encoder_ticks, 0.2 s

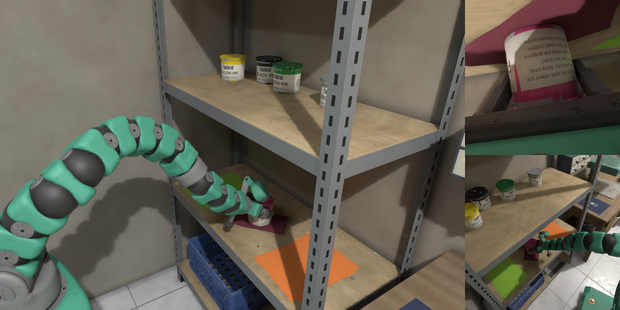R joints 33 18 -27 23 -13 -12 41, 784 -78 619, 84 7 -54, -8 100 1, 89. Torso joints 84. Camera -44 -738 1317, 65 63 -42, 70 -72 0
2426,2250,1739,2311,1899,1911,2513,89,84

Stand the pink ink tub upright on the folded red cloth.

2426,2250,1740,2311,1895,1911,2515,110,84
